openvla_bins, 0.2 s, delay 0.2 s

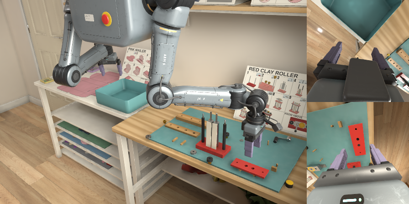R 391 184 1099, 7 91 42, -64 36 -67, 70. L -236 -166 1595, 13 76 64, 98 1 -21, 94. Base. Camera 783, -7 -90 -43

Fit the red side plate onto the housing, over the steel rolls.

134 134 129 125 129 127 189 128 128 128 128 128 128 255 128 128 128
